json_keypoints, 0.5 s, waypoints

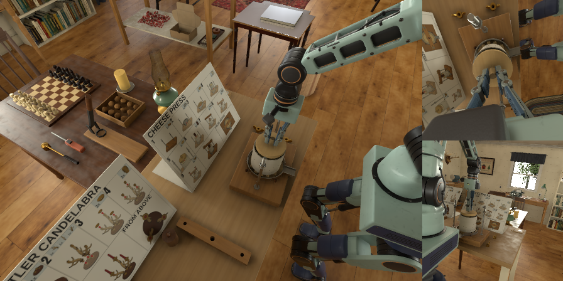R 409 2 205, 1 0 -100, -100 2 -1, 17. Base. Camera 392 502 833, 26 -53 -80, -92 -39 -3
{"arm": {"points": [407.5, 1.3, 325.0, 427.1, 1.4, 205.1, 390.1, 2.0, 204.8]}, "base": [0.0, 0.0, 0.000]}

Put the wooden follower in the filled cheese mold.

{"arm": {"points": [408.0, 0.4, 297.0, 423.6, 1.6, 177.0, 393.5, 1.8, 176.9]}, "base": [-0.4, 0.1, 0.000]}
